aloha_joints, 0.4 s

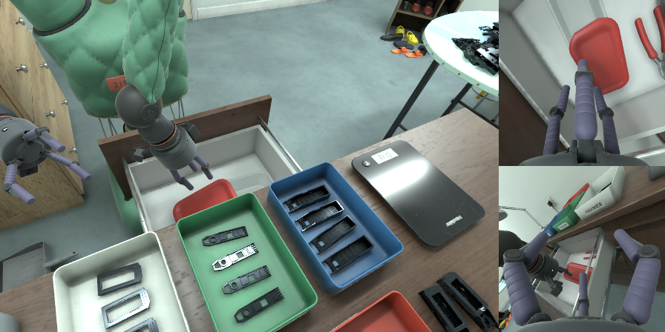R joints 34 29 41 106 118 75 -7, 528 -196 263, 87 48 -7, 47 -87 -12, 102. L joints -19 55 22 84 120 -47 -22, 519 46 121, 8 34 -94, 100 -7 6, 49. Torso joints 154. Camera 923 -67 672, -53 34 -77, 46 88 7
[-0.325, 0.958, 0.391, 1.463, 2.091, -0.820, -0.392, 0.48, 0.601, 0.505, 0.709, 1.853, 2.065, 1.302, -0.124, 1.00, 0.154]

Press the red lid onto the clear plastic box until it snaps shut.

[-0.311, 0.971, 0.396, 1.453, 2.073, -0.812, -0.385, 0.48, 0.601, 0.505, 0.709, 1.853, 2.065, 1.302, -0.124, 1.00, 0.154]
